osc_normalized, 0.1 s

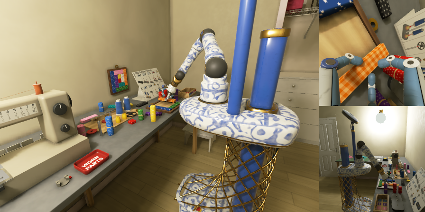R 518 -279 51, 56 -2 -83, 38 -88 28, 39, tips 0 -31 133, 20 12 130, -25 14 133. Base. Camera -111 838 437, 50 -80 -34, -86 -52 -4

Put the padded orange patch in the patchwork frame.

[0.001, 0.000, -0.017, 0.000, 0.000, 0.000, 0.65, 0.000, 0.000, 0.000, 0.000, 0.000, 0.000, 0.000, 0.000, 0.000, 0.000, 0.000, 0.000]
